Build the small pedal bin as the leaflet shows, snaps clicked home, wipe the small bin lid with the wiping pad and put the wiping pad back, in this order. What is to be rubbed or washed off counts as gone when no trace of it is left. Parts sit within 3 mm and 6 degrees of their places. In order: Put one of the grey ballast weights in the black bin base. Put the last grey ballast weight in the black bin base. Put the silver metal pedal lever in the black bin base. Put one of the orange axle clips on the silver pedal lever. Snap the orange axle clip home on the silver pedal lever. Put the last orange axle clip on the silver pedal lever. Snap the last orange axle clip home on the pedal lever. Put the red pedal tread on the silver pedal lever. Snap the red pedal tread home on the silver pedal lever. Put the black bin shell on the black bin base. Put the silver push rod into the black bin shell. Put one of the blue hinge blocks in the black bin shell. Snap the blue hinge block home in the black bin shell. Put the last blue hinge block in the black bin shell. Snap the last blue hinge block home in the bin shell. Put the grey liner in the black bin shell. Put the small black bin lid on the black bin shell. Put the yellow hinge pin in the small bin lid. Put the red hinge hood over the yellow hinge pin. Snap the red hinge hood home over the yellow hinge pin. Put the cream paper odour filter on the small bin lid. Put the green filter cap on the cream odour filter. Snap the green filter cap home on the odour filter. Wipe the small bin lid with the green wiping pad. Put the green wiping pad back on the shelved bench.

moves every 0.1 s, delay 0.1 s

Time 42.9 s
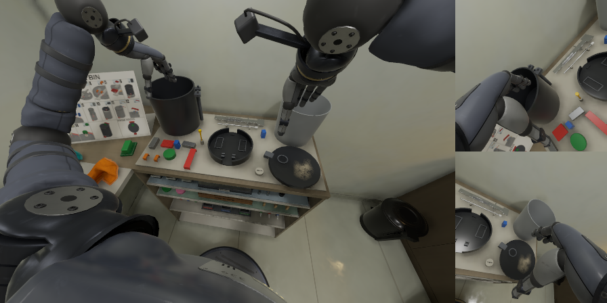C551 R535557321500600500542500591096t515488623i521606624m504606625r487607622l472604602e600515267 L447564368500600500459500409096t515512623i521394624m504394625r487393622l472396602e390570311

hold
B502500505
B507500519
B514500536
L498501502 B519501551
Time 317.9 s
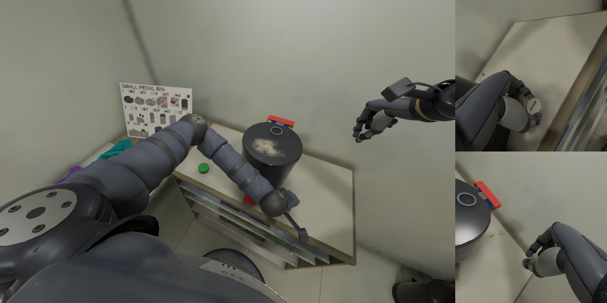C551 R589575321500600499514501599000t515538625i516556625m507544574r490540566l478539559e632552236 L556655298500600500416500446014t515474624i515433625m507456568r490460561l479460555e474580333

L500480500m500500497r500499497l500500498
L500482500e502487503
L500489500m500500497r500499498l500499498
R500500500 L500497499
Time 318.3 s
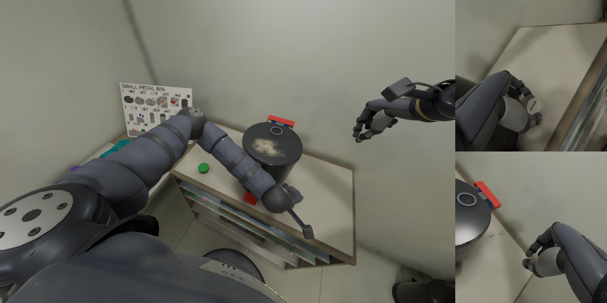C551 R589575321500600499514501599000t515538625i516556625m507544574r490540566l478539559e632552236 L556647298500600500416500446014t515474624i515433625m507456565r490459558l479460553e474575334

Lm500499498r499499498
hold
L500498500
L501485499500499500500
L503470499500498500500
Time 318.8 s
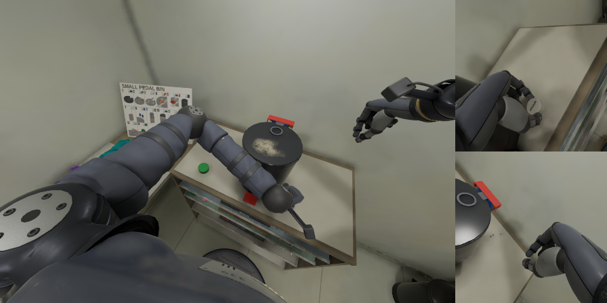C551 R589575321500600499514501599000t515538625i516556625m507544574r490540566l478539559e632552236 L556645298500600500416500446015t515474624i515433625m507455563r490458556l478459552e475574334

L505458498500497500500e506476503
L505451497500496500500e509470502
L505449497500496500500e507470502
L505449498500496500500e507472500
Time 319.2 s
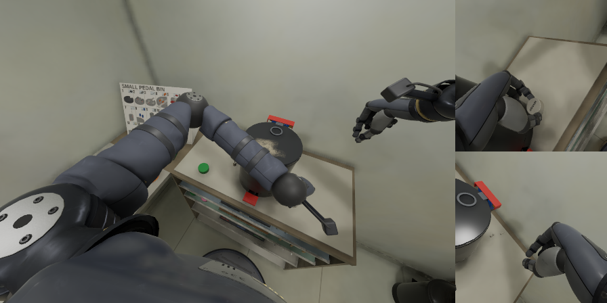C551 R589575321500600499513501599000t515538625i516556625m507544574r490540566l478539559e632551236 L558626297500600500419500441015t515474624i515433625m507455563r490458556l478459552e477564335

L505448499500495500500e507471500
L504449502500495500500e505470498
L500452512500496500500e494473501
L496457523500495500500e485475503
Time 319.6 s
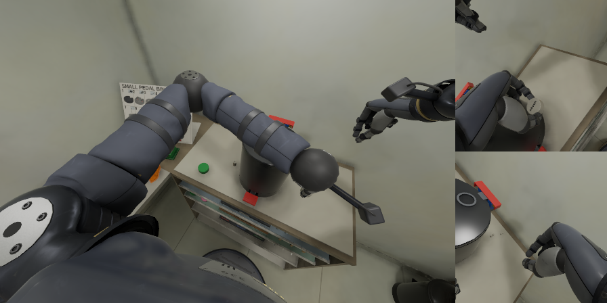C551 R589575321500600499514501599000t515538625i516556625m507544574r490540566l478539559e632552236 L560604298501600500423500436015t515474624i515433625m507455563r490458556l478459552e479551335

L491468535499495500500
L488479544499495500500
L486487548500495500500
L485491550500496500500
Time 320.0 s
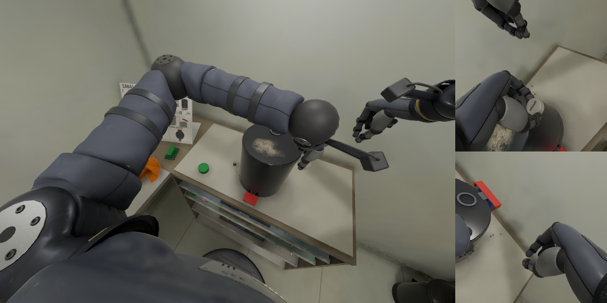C551 R589575321500600500514501599000t515538625i516556625m507544574r490540566l478539559e632552236 L556591314501600499429500430015t515474624i515433625m507455563r490458556l478459552e469544338

L485492549500496500500
L485492549500496500500e471498502
L485493549500496500500
L486494547501496500500
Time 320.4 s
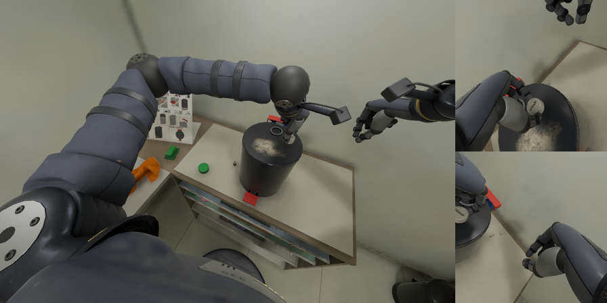C551 R589575321500600499514501599000t515538625i516556625m507544574r490540566l478539559e632552236 L549587337501600499433499426015t515474624i515433625m507455563r490458556l478459552e455544340

L489504534501497500500
L494514520500498500500
L498511509
hold
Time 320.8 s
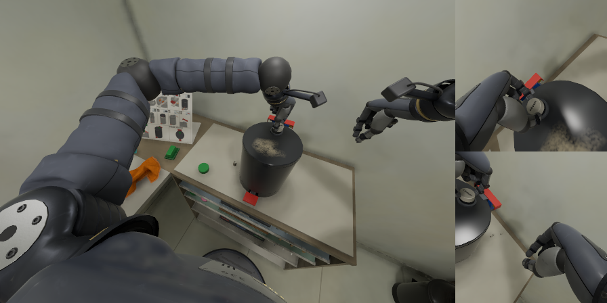C551 R589575321500600499514501599000t515538625i516556625m507544574r490540566l478539559e632552236 L545590350500600499436499423015t515474624i515433625m507455563r490458556l478459552e449546340

hold
L499500499
hold
L499503500501497499500
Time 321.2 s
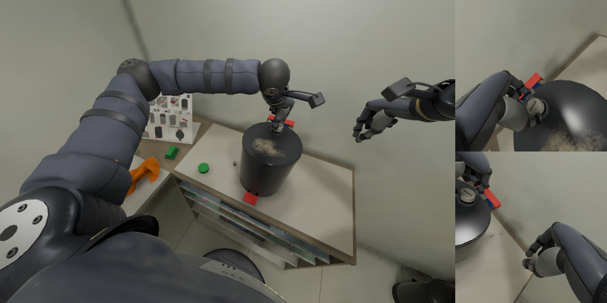C551 R589575321500600499514501599000t515538625i516556625m507544574r490540566l478539559e632552236 L545590350500600499436500423015t515474624i515433625m507455563r490458556l478459552e448547340

L499506500501495499500
L499507500
L500506500
hold
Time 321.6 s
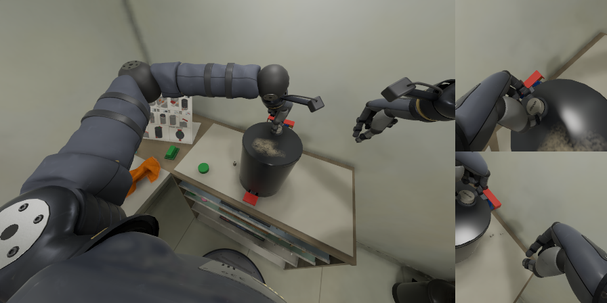C551 R589575321500600499514501599000t515538625i516556625m507544574r490540566l478539559e632552236 L545592350501600500439501420015t515474624i515433625m507455563r490458556l478459552e448548340

hold
Lt501489498i502512497r500499500l500500499
Lt500496499i500504499l500500499
Lt500501500i500499500r500501500l500500501
Lt500502500i500498500r500501500l500500501
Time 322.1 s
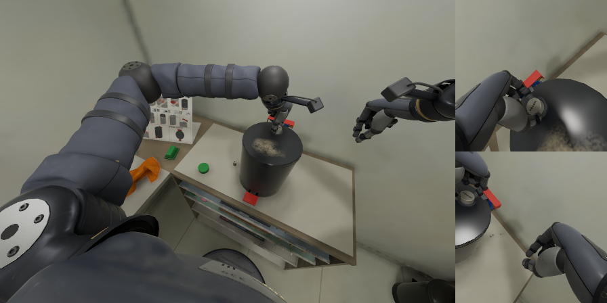C551 R589575321500600499514501599000t515538625i516556625m507544574r490540566l478539559e632552236 L545593350501600500439501421015t515474624i515432625m507455563r490458556l478458551e448548340

Lt500503500i500497500
Lt500504500i500496500
Lt500506500i500494500m500501505r500501504l501502502
Li500496500m500502507l501501503
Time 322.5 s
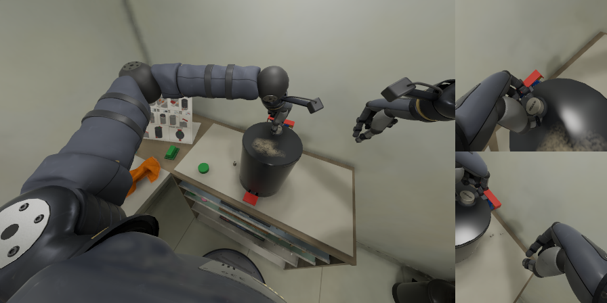C551 R589575321500600499514501599000t515538625i516556625m507544574r490540566l478539559e632552236 L545593350501600500439501421020t515477624i515429626m507455563r490459556l478459552e448548340

Lt500503500m500501509r500501507l501503504
Ll501501505
L500498500m500499504r500500504
L502490502r500500502l500499503
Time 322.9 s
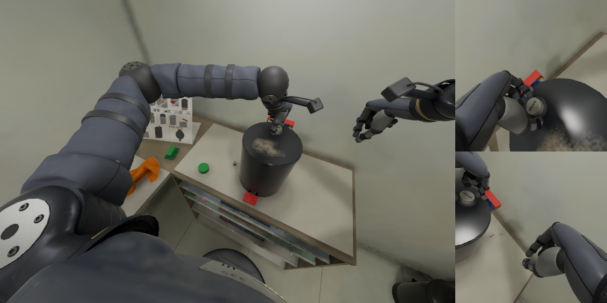C551 R589575321500600499514501599000t515538625i516556625m507544574r490540566l478539559e632552236 L545593350501600500439501421026t515482624i515425626m507457572r490460563l479461557e448548340

L505484506r500500502l500500502
L510490513e511491499
Re500497499 L514500518500500501500m499500501e515498500
L511507513e511502500
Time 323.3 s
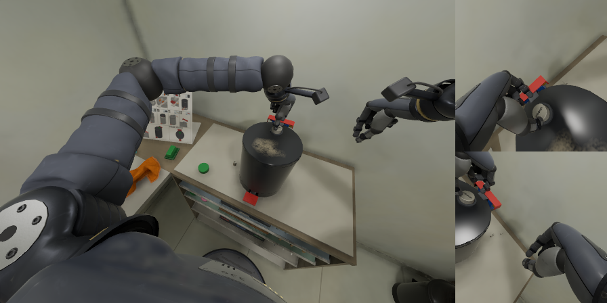C551 R589574321500600499514501599000t515538625i516556625m507544574r490540566l478539559e632551236 L547588353501600500439501420026t515482624i515425626m507456573r490460566l478461559e451545340

L504510505e504503500
L500511501e500507501
L499513501
L500516502
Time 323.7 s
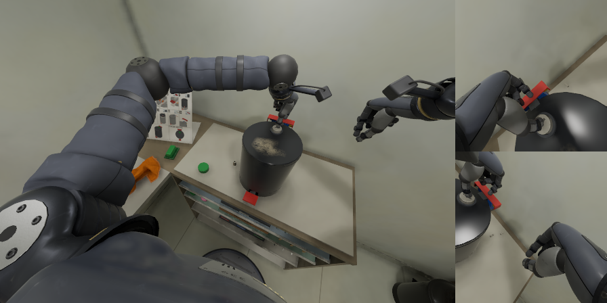C551 R589575322500600500513500599000t515538625i516556625m507544574r490540566l478539559e632551236 L550591357501600500439500421027t514483624i515425626m506456574r490460566l478461560e454547340

L500520502t501498501
Lt501498501
L500520502
hold
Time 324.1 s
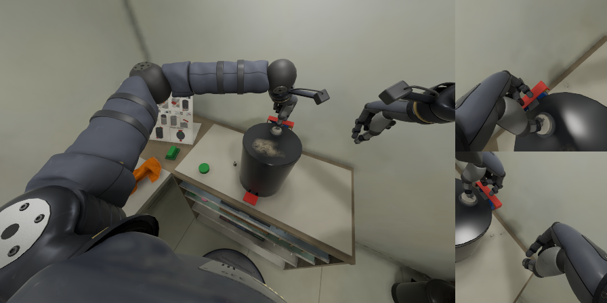C551 R589576322500600500514500599000t515538625i516556625m507544574r490540566l478539559e633552237 L551592357501600499439500421027t513483624i515425626m506456574r490460566l478461560e455549341

L499518503t503497501
L498508502
L498497501t503497501
L499487500
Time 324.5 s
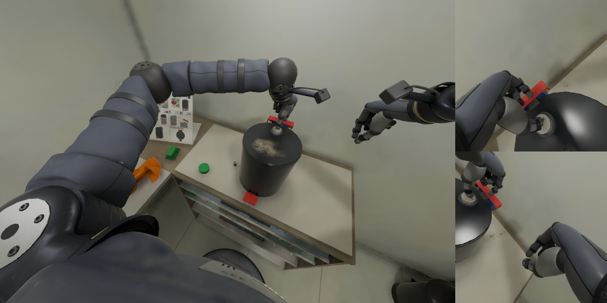C551 R589576322500600500514500599000t515538625i516556625m507544574r490540566l478539559e633551236 L550592357500600498439498421026t515482624i515425626m506456574r490460566l478461560e455548341

L499480498
L498485497t499501500
hold
hold
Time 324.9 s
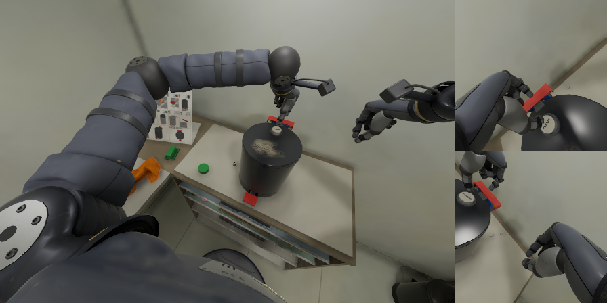C551 R589575321500600499514501599000t515538625i516556625m507544574r490540566l478539559e632551235 L550586356500600500439500421024t516480625i515425626m506456574r490460566l478461560e453546340

hold
hold
hold
Re500504500 L490494498500499500500
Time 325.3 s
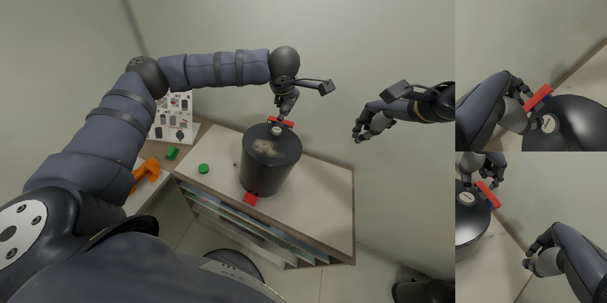C551 R589576321500600499514501599000t515538625i516556625m507544574r490540566l478539559e632551235 L550586356500600500439500421025t515481625i515425626m506456574r490460566l478461560e453546340

L478492497
L463499497500498500500
L452509497500498500500t500504500i500497500
L447516495500498500500t500512500i500489500e449508493
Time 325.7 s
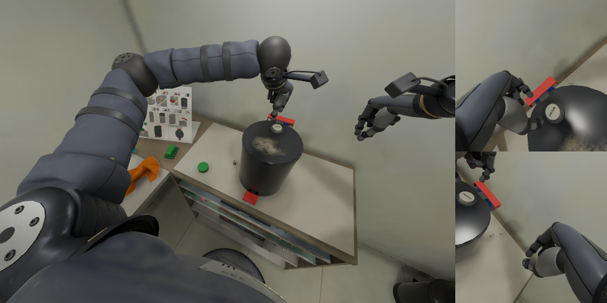C551 R589573321499600500513501599000t515538625i516556625m507544574r490540566l478539559e632550236 L540582355501600500441500419025t515481625i515425626m506456574r490460566l478461560e444544339

L448516495500497500500i500488500e450506489
L451520495499497501500
L454525495499497501500t500504499
L457531496
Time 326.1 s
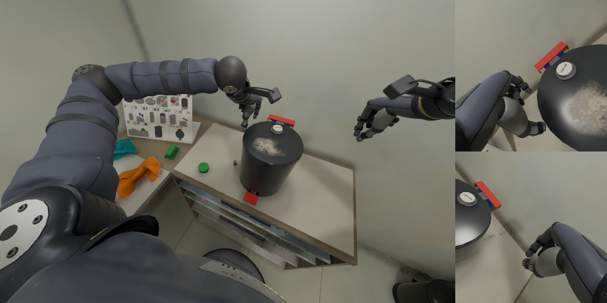C551 R589574321500600499514501599000t515538625i516556625m507544574r490540566l478539559e632550236 L515592353501600500445500417043t515492625i515413626m506456574r490460566l478461560e418550333

L460536496500498500500
L463539496500497500500
L466541497500497500500
L468543497500497501500
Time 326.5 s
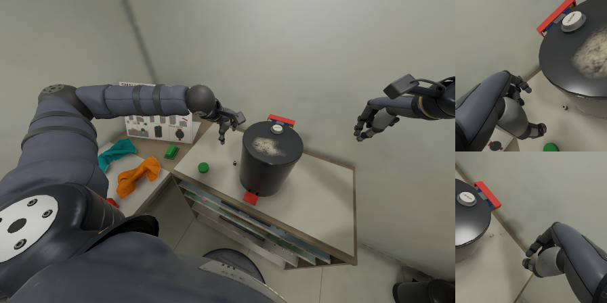C551 R589574321500600499513501599000t515538625i516556625m507544574r490540566l478539559e632550235 L500606352501600500448500415044t515494624i515413626m506456574r490460566l478461560e405556326

L468543497500497501500
L468543497500498500500e477505479
L468543497500498500500
L468543497500497500500
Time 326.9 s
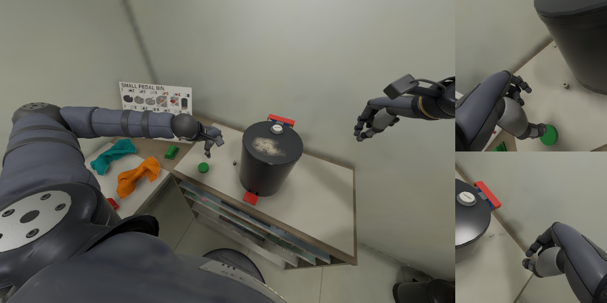C551 R589574321500600499514501599000t515538625i516556625m507544574r490540566l478539559e632550235 L485625350500600500451500413044t515494624i515413626m506456574r490460566l478461560e394561317

L470542497500497500500
L479537498
L489530499
L496517499
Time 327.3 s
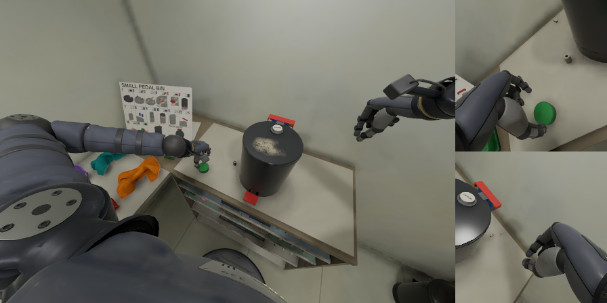C551 R589574321500600499514501599000t515538625i516556625m507544574r490540566l478539559e632550236 L473643349500600500454500411044t515494624i515413626m506456574r490460566l478461560e388564310

hold
L501500500
hold
hold
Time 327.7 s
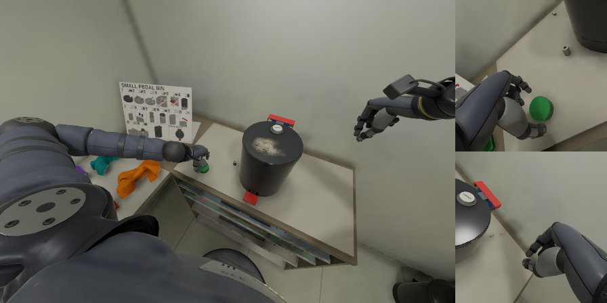C551 R589574321500600499514501599000t515538625i516556625m507544574r490540566l478539559e632550235 L472648349500600500454500411044t515494624i515413626m506456574r490460566l478461560e388565311

hold
L500509500
L500517501
L499517501
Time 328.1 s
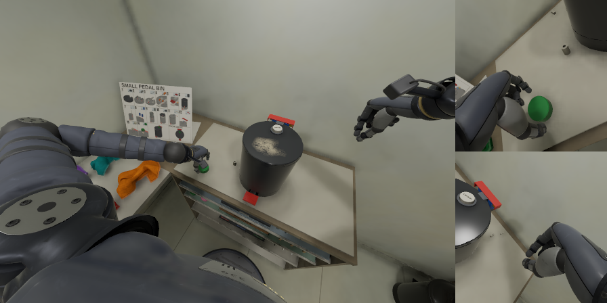C551 R589574321500600499514501599000t515538625i516556625m507544574r490540566l478539559e632550236 L472650349500600500454500411044t515494624i515413626m506456574r490460566l478461560e389566311

L499512500
L500506500
hold
hold
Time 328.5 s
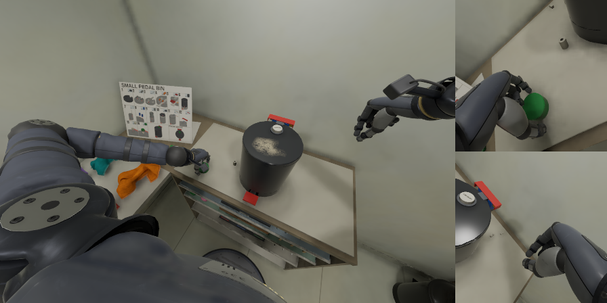C551 R589574321500600499514501599000t515538625i516556625m507544574r490540566l478539559e632550235 L472655350500600500454500411044t515494624i515413626m506456574r490460566l478461560e390568312

Lt500495500i500503500
Lt500494500i500504500
Lt500494500i500504500
Lt500495500i500504500
Li500504500
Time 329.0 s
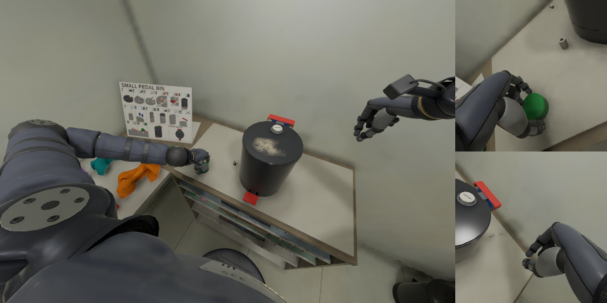C551 R589574321500600499514501599000t515538625i516556625m507544574r490540566l478539559e632550235 L472655350500600500454500411037t515488624i515416626m506456574r490460566l478461560e390568312

Lt500497500i500505500
Lt500497500i500505500
Lt500497500i500505500
Lt500496500i500505500
Lt500495500i500505499m500500499
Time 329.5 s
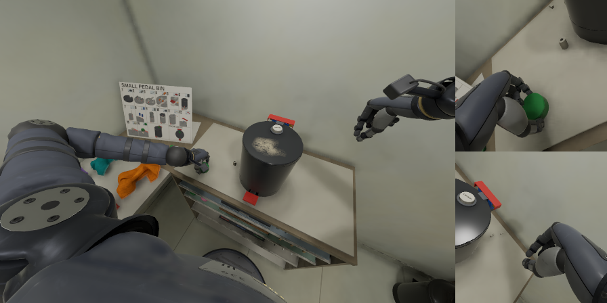C551 R589574321500600499514501599000t515538625i516556625m507544574r490540566l478539559e632550235 L472654350500600500454500411031t515485624i515422626m506456574r490460566l478461560e390568312

Lt501488499i501511498m501500497r500500497l501500498
Lt501483497i501517497
Lm500500497r500500497l501499497
Lt501482497i502518497m500500497r500500497l501500497
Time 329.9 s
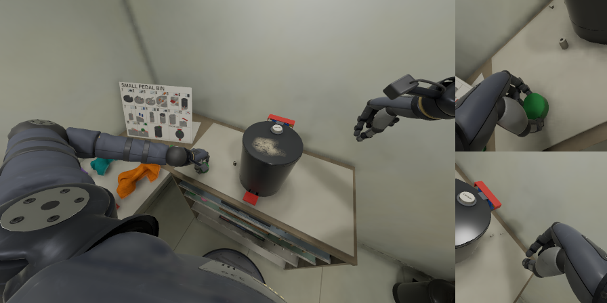C551 R589574321500600499514501599000t515538625i516556625m507544574r490540566l478539559e632550235 L472654350500600500454500411028t515483624i515423625m507456572r490460563l479461558e390568312

L500498500m500500497r500500497
L500491500m500500497r500500497l500500498
L500483500m500500497r500500497l500500498
L500480499
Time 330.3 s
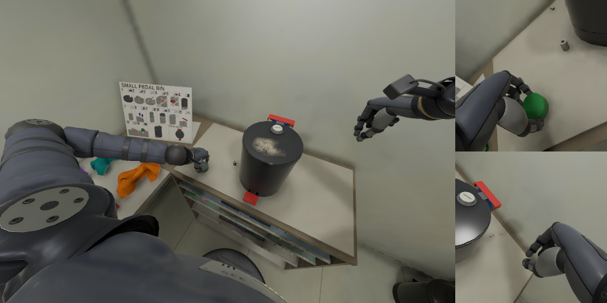C551 R589574321500600499514501599000t515538625i516556625m507544574r490540566l478539559e632550235 L472652349500600500454500411028t515483624i515423625m506456568r490460560l479461555e390567311

L500482500m500500497r500499497l500499498
L500489500
Lm500500497l500499498
hold
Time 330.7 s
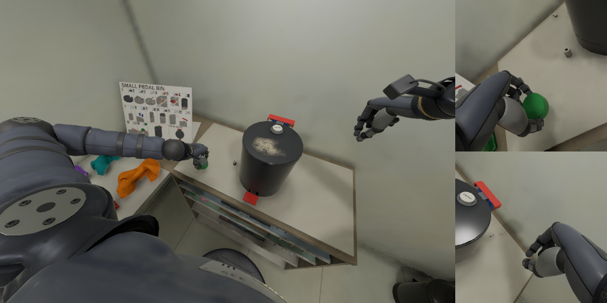C551 R589574321500600499514501599000t515538625i516556625m507544574r490540566l478539559e632550236 L472646349500600500454500411028t515483624i515423625m506456565r490459557l478460553e388565310

Lm500499498r500499499l500499499
L501498500
L508488500500504500500
L516475500500508500500r499498499l500499499
L522464501500511500500e504489507
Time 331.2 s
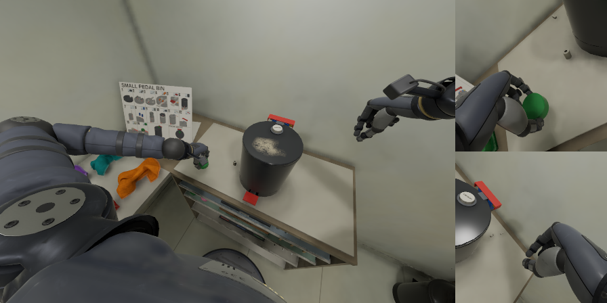C551 R589574321500600499514501599000t515538625i516556625m507544574r490540566l478539559e632550235 L473643349500600500452500412029t515483624i515424625m506455563r490459556l478459551e388564310

L526458501500514500500
L528456501500515500500
L529456500499515500500
L528455500499515500500
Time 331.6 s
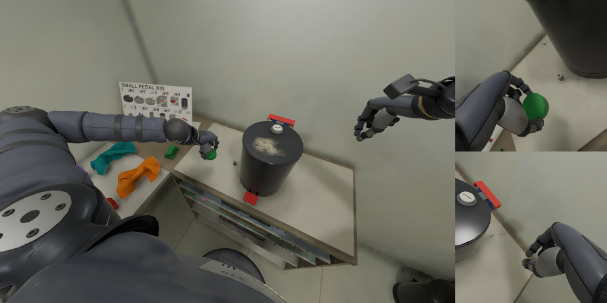C551 R589574321500600499514501599000t515538625i516556625m507544574r490540566l478539559e632550236 L486623350500600500433500425029t515483624i516424625m506455563r490457556l478458551e392559315

L528455500500515500500
L528455501500515500500
Re500501500 L528455501500515500500e520483517
L529456501500515500500e522481517
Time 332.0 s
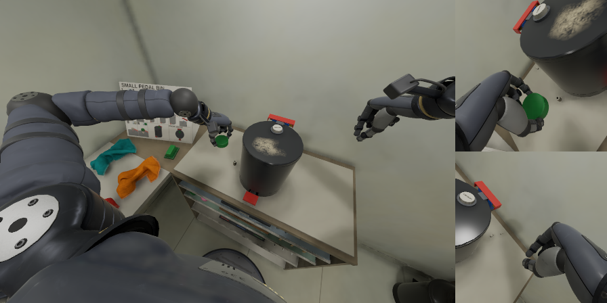C551 R589574321500600499514501599000t515538625i516556625m507544574r490540566l478539559e632550236 L497606350500600500420500441029t515483624i516424625m506455563r490457556l478458551e398555321

L531459500500515500500
L538469500499515500500
L546478501499515499500
L550486502500515500500
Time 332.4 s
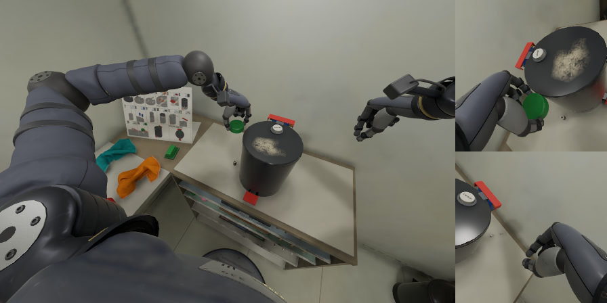C551 R589574321500600500514501599000t515538625i516556625m507544574r490540566l478539559e632550236 L511588350499600499408499461029t515483624i516424625m506455563r490457556l478458551e410548329

L552491501500515500500
L552494500500515499500e549496515
L549495500501514499500
L536504501501510499500
